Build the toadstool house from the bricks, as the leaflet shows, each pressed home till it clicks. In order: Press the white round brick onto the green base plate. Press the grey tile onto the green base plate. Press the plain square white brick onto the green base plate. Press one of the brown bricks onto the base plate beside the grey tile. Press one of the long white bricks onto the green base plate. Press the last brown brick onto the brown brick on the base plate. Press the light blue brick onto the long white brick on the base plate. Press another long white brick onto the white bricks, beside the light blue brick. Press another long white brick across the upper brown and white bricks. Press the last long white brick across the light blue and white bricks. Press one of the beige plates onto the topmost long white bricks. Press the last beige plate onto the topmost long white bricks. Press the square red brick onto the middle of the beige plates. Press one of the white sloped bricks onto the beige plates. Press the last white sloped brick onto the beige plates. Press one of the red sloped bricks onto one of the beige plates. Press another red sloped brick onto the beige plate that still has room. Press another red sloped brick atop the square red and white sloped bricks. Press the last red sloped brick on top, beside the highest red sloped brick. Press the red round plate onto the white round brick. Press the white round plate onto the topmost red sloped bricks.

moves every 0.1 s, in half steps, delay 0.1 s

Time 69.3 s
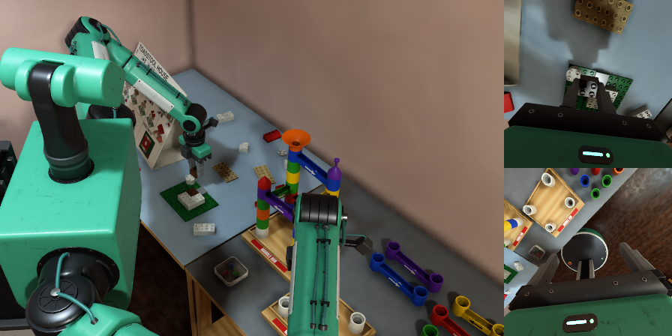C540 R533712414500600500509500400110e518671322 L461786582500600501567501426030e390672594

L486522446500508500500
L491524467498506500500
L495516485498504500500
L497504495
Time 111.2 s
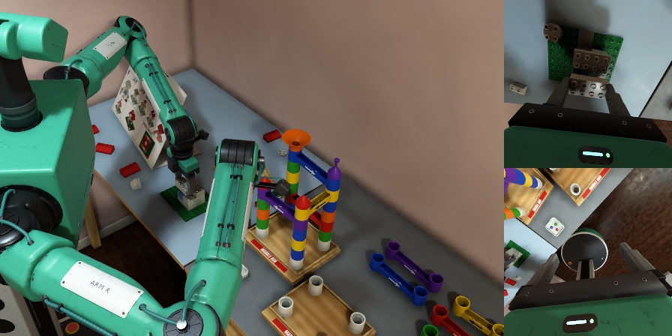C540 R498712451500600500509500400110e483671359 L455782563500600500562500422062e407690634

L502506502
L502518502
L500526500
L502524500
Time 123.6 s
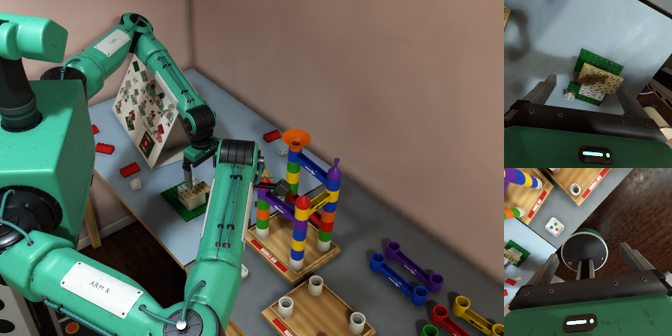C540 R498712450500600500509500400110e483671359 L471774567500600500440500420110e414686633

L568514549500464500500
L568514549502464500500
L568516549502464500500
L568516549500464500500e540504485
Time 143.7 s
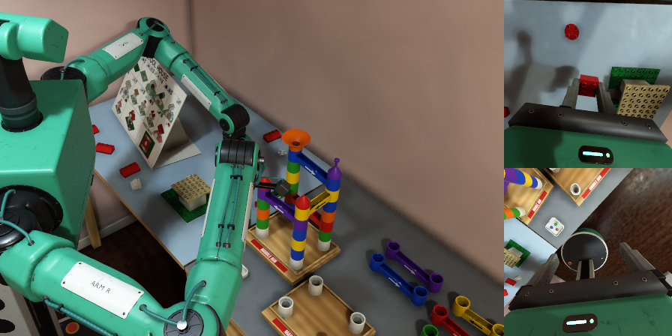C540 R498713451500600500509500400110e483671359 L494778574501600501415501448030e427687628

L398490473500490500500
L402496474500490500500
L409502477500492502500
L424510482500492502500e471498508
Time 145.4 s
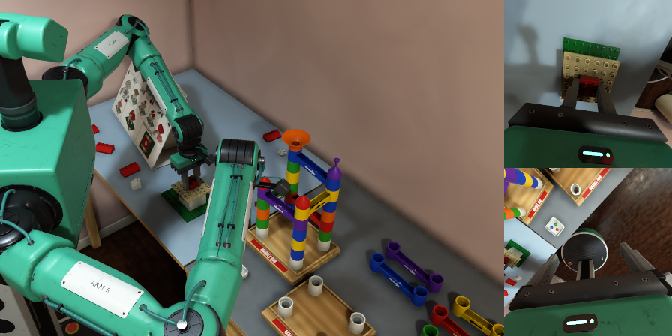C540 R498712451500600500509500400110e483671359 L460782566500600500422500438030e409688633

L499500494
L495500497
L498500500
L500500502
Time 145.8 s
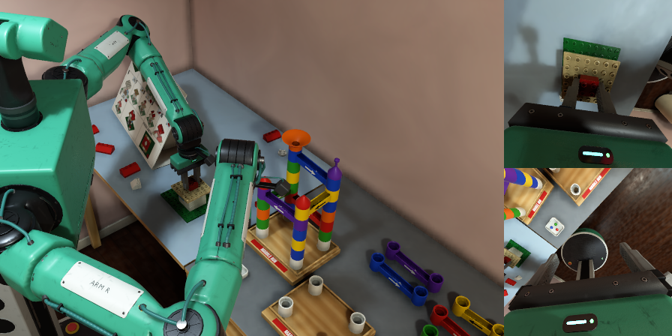C540 R498712451500600500509500400110e483671359 L460782565500600500422500438030e410688633

L500502502
L498504498
L498520498
L498534498
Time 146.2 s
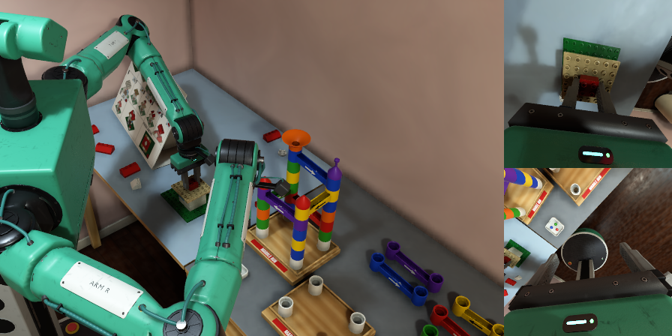C540 R498712450500600500509500400110e483671359 L460782565500600500422500438030e410688633

L496532499
hold
hold
hold
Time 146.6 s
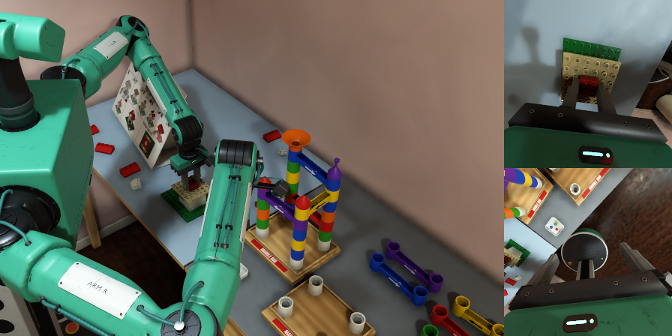C540 R498712450500600500509500400110e483671360 L460783565501600501422501438030e410689633

L496516499
L496502499
L496498499
L496498499498500500511
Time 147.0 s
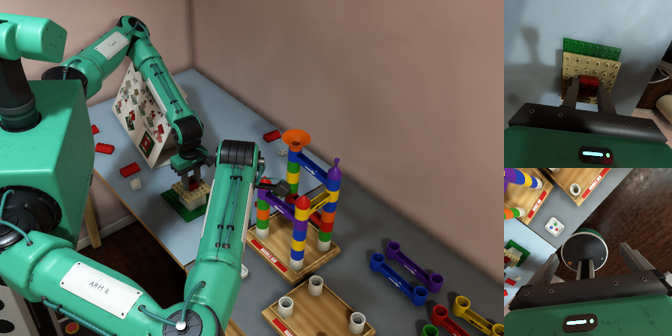C540 R498713450500600500509500400110e483671359 L460783565500600501422501438030e410689633

hold
hold
hold
L500492498
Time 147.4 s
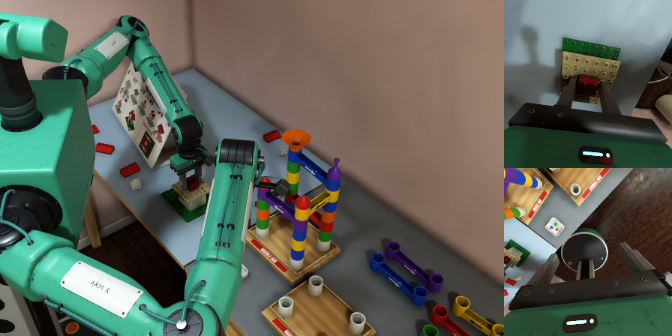C540 R498712451500600500509500400110e483671359 L460783566500600500422500438041e409689633

L500464498
L500438502
L510444516500490500500
L519470533500480500507
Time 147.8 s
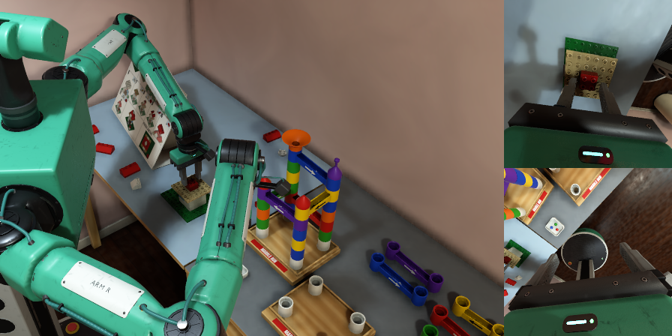C540 R498712451500600500509500400110e483671359 L460776566500600500422500437041e407687634

L534494554500476500500
L546510572500476500500
L552520579500478500500
L552524581502478500500e510494500
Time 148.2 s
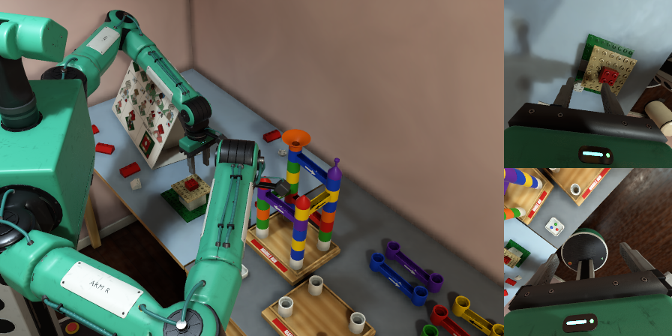C540 R498712451500600500509500400110e483671359 L467773577500600500433500426048e402685635

L554524578502476500500
L556522578502476500500
L552520579500476500500
L552516581500476498500
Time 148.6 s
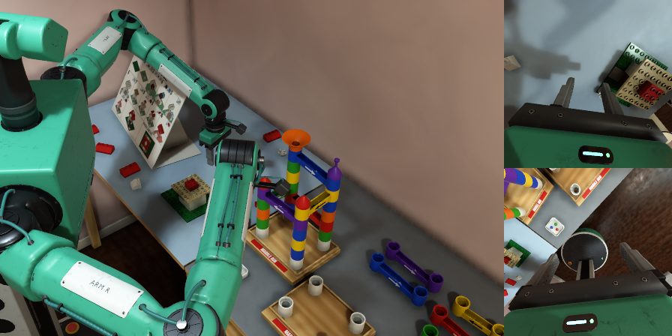C540 R498712451500600500509500400110e483671359 L479779595499600500447500415048e405685635

L547514584502476498500
L542514587502476500500
L540514588502478500500
L538516588502478500500
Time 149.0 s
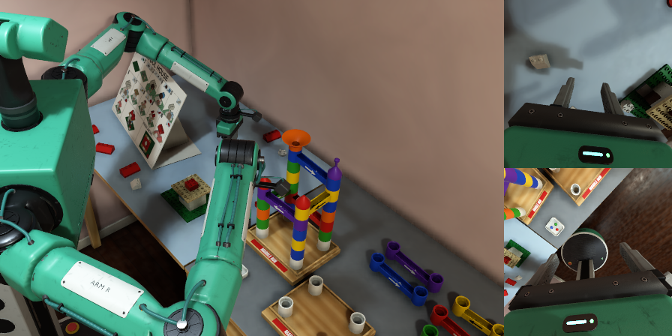C540 R498712451500600500509500400110e483671359 L490783614500600500464500407048e409686634

L532518583500476500500e535508490
L530520573500476498500e541510489
L522524555502476498500
L514524534502478500500
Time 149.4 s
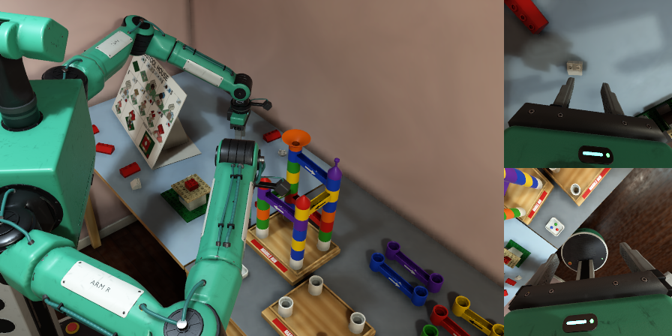C540 R498712451500600500509500400110e483671359 L497787630499600499479499402048e415688632

L505512515502486500500
L500502502
hold
hold
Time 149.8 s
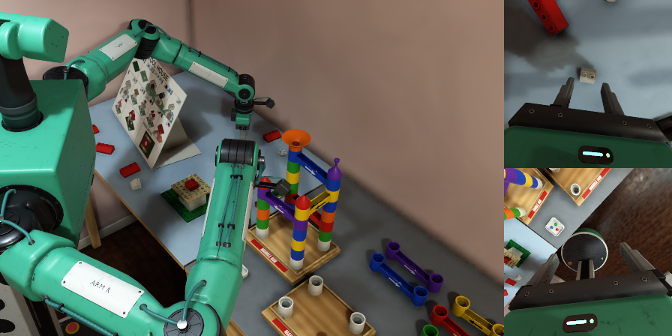C540 R498712451500600500509500400110e483671359 L500791637500600500491500400048e418690631

hold
hold
L498512500
L500526500
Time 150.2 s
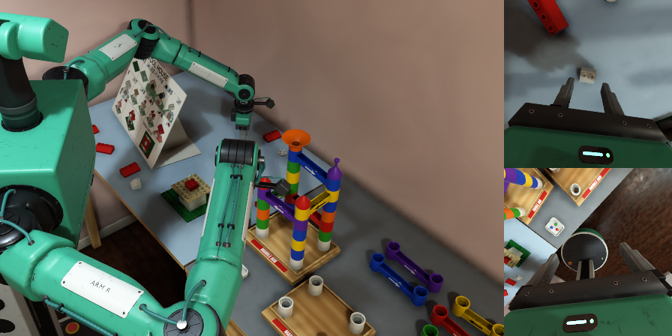C540 R498712451500600500509500400110e483671359 L500791637500600500491500400048e418690631

L500536500
L500538498
L498526498
L498510498500502500471
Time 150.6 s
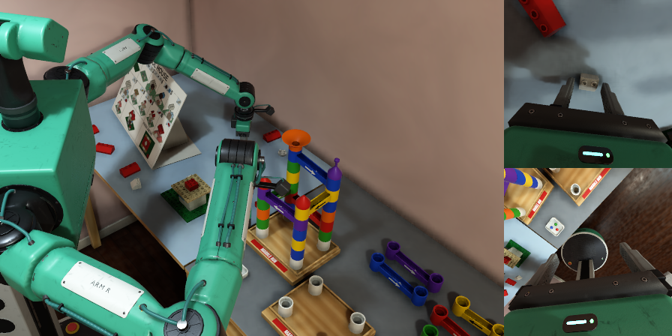C540 R498712451500600500509500400110e483671359 L500799637500600500491500400048e421694629

L500500498
hold
hold
L498492498
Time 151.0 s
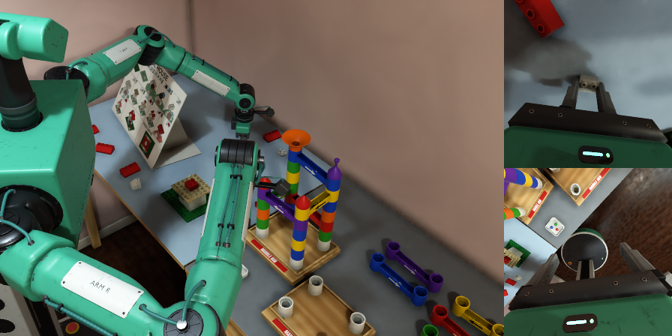C540 R498712451500600500509500400110e483671359 L500800637500600500490500400030e422694629

L498464498
L497434497
L493428487500514500500e480470511
L486440474500532500500e475470509
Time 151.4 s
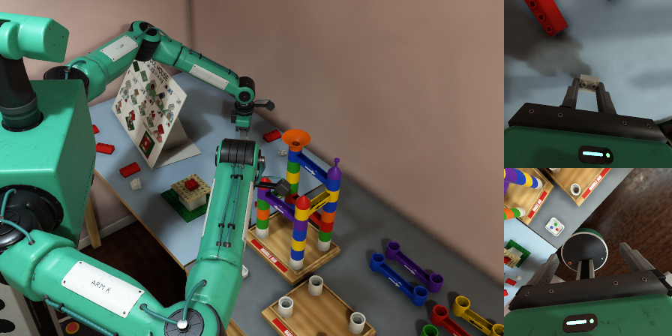C540 R498712451500600500509500400110e483671359 L500791637500600500489500401030e419692630

L476452456500548500500
L468462439500562500500
L464470430500568500500
L463474426500570500500
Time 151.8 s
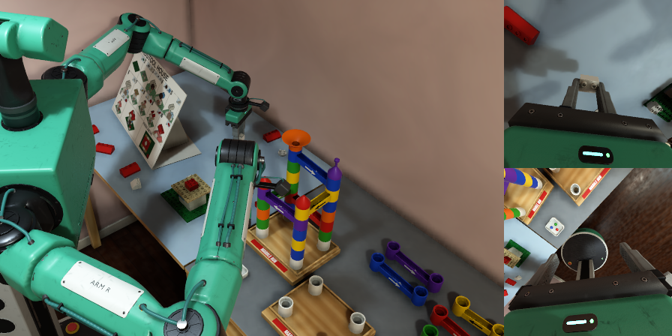C540 R498712451500600500509500400110e483671359 L494782627500600500452500413030e412686633

L461480427500570500500
L461482427500568500500
L461482427498568500500
L461482425498570500500
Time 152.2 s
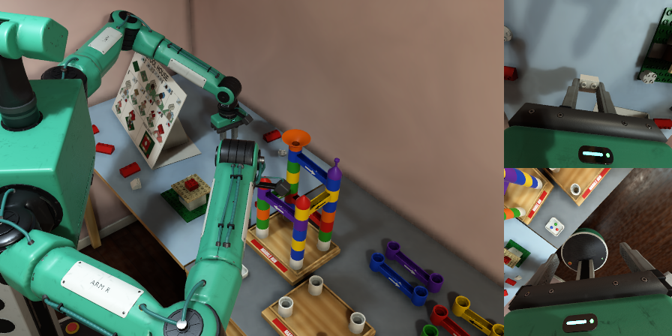C540 R498712451500600500509500400110e483671359 L487778611500600501414501449030e405685635

L461482427500568500500
L461482427500568500500e502494500
L461482427500568502500e504490501
L463482424500568500500
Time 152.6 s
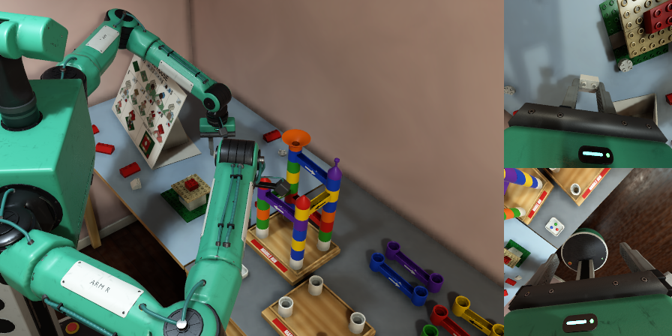C540 R498712451500600500509500400110e483671359 L478775595500600500400500499030e402684635

L461484425500570500500
L461486427500570500500
L464494430500568500500
L468502437500566500500
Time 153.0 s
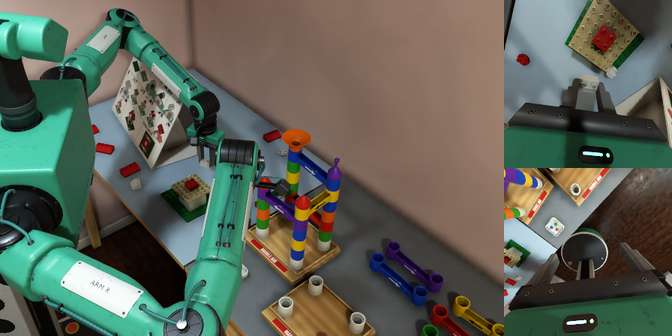C540 R498712451500600500509500400110e483671359 L471772579501600501413500550030e403684635

L476514456498554502500
L486520474498538502500
L494514489500520500500
hold
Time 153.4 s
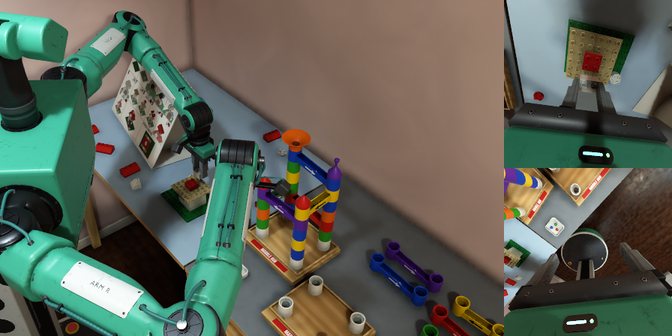C540 R498712451500600500509500400110e483671359 L467775571500600500437500577030e408685634

hold
L498498498
L498502498
L498518498
L498532498
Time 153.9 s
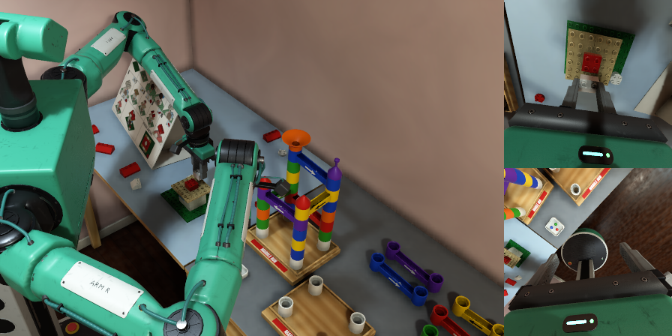C540 R498712451500600500509500400110e483671359 L466776571500600500437500578030e408686634

L495528497
L493516495
L495506495e512496497
L499502494e514496497
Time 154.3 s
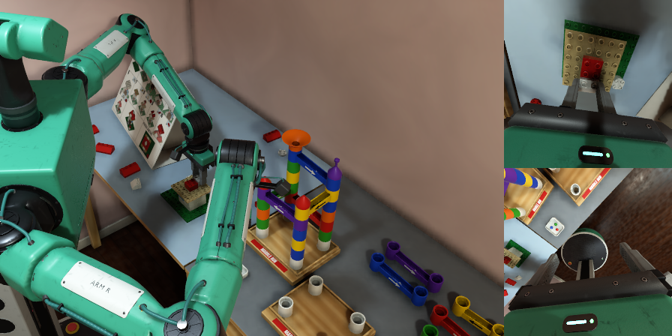C540 R498712451500600500509500400110e483671359 L466782571500600500437500578030e410688633

L500500498
L496500501
L498500500
L500502498
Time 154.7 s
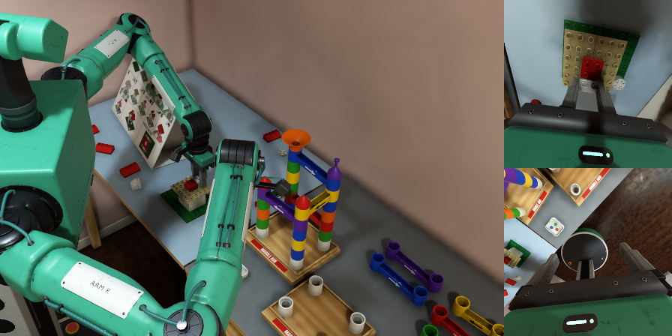C540 R498712451500600500509500400110e483671359 L466782570500600500437500578030e410687633

L500502498
L498506500
L498520500
L498534500
L498532500
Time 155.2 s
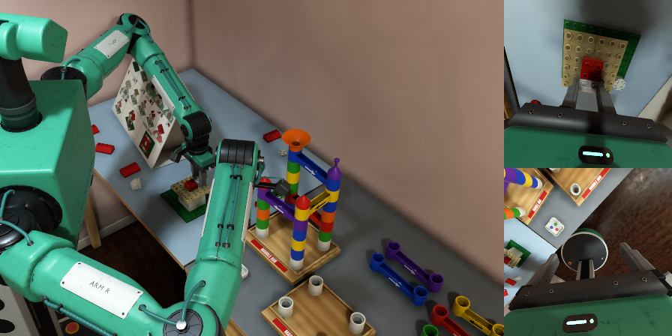C540 R498712450500600500509500400110e483671359 L466783570500600500437500578031e411687633

hold
hold
hold
L498516500
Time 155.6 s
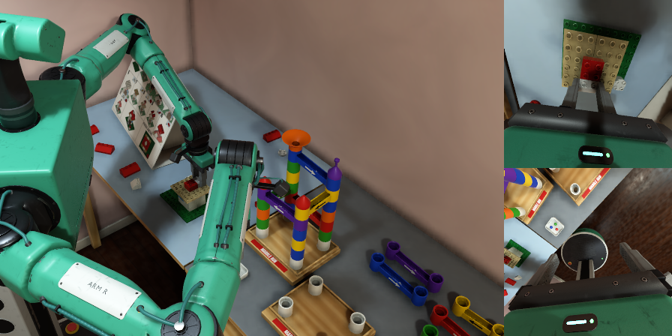C540 R498712450500600500509500400110e483671360 L466783570500600500437500578030e411687633

L498502500
L498498500
L498498500500500500511
hold
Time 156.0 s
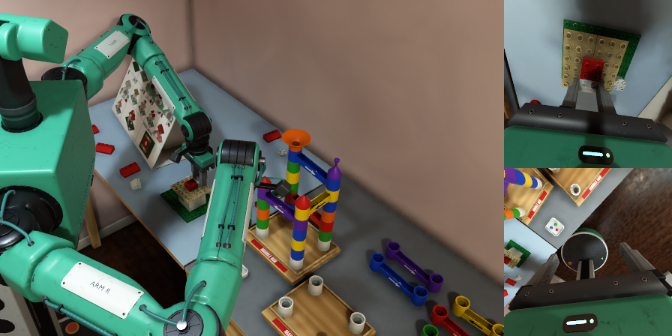C540 R499713451500600500509500400110e483671359 L466783570500600500437500578030e411688633

hold
hold
hold
hold
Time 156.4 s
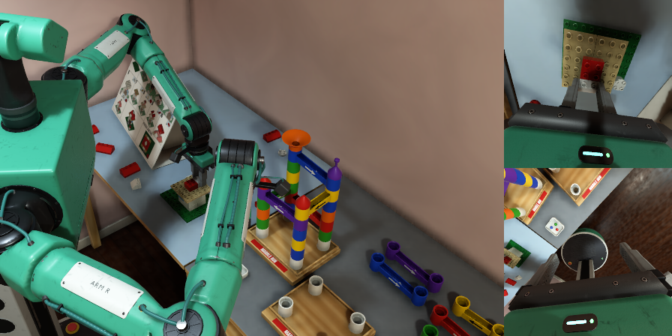C540 R498712451500600500509500400110e483671359 L466783571500600500437500578041e411687633

L498492498
L498462498
L496434499
L482438504500506500500
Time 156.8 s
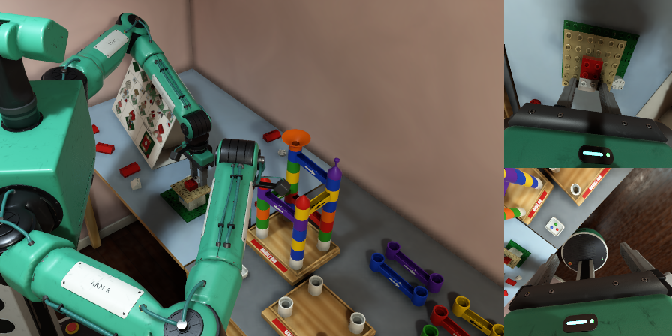C540 R498712451500600500509500400110e483671359 L466780571500600500437500578041e409687634

L461462510500510500507
L437490520500512500500
L419510530500512500500
L411526534500512500500
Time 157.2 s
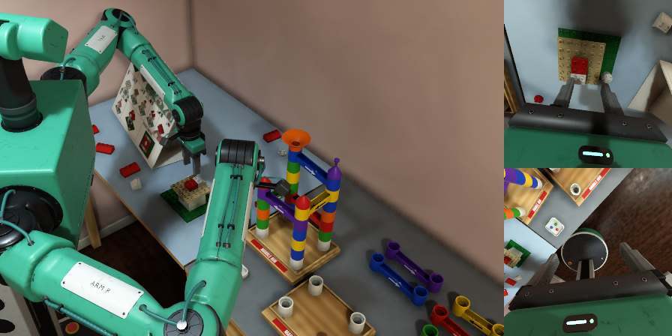C540 R498712451500600500509500400110e483671359 L458771573500600500442500581048e397684636

L414538535500512500500
L415546535500512500500
L417548532500512500500
L413542523500512500500
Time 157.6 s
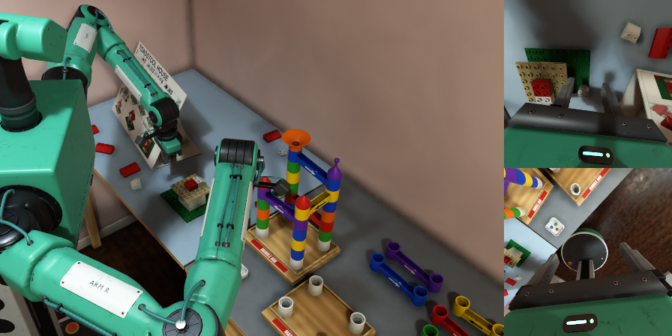C540 R498712451500600500509500400110e483671359 L439779581500600500450500586048e377682636

L407532514500512500500e430482489
L407522504500512500500e435482484
L416518498500512500500e454474487
L436522498500512500500e489478494
